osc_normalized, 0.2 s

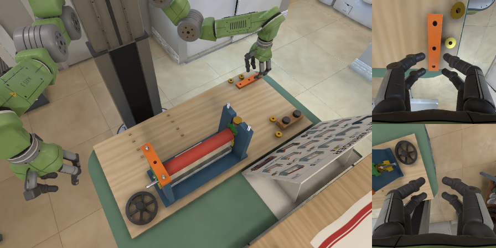R 516 -356 264, 0 0 -100, -20 -98 0, 33, tips 18 -25 147, 18 24 146, -18 24 147, -18 -24 146. L 346 471 65, 0 0 -100, -100 -1 0, 35, tips 19 25 146, 18 -25 147, -18 -26 146, -18 25 147. Base. Camera 851 -181 800, -48 26 -83, 51 86 -3

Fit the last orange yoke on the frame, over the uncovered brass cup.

[0.000, 0.000, 0.000, 0.000, 0.000, 0.000, 0.49, 0.000, 0.000, 0.000, 0.000, 0.000, 0.000, 0.000, 0.000, 0.000, 0.000, 0.000, 0.000, 0.000, -0.002, -0.089, 0.000, 0.000, 0.000, 0.44, 0.000, 0.000, 0.000, 0.000, 0.000, 0.000, 0.000, 0.000, 0.000, 0.000, 0.000, 0.000, 0.000, 0.000, 0.000]
